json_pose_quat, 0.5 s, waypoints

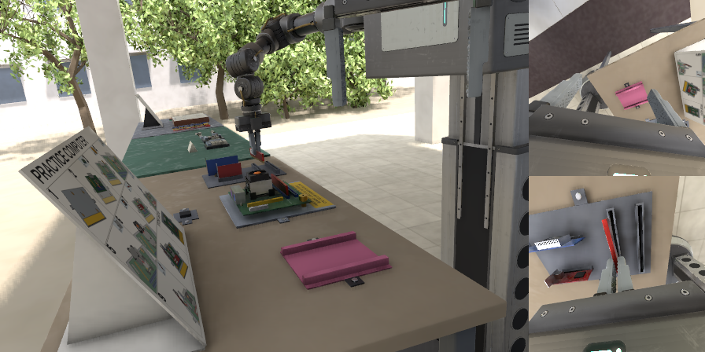R 328 -515 80, 0 0 -100, -100 7 0, 5. L 510 370 303, 0 0 -100, 69 -73 0, 110. Base. Camera 779 663 334, -36 -90 -26, -91 40 -11
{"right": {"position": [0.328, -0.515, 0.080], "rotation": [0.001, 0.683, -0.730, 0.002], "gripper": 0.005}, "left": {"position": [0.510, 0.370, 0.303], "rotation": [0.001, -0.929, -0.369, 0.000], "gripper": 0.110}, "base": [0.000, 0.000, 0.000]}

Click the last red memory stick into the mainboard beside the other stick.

{"right": {"position": [0.338, -0.438, 0.125], "rotation": [0.002, 0.914, -0.406, -0.001], "gripper": 0.000}, "left": {"position": [0.511, 0.370, 0.303]}}
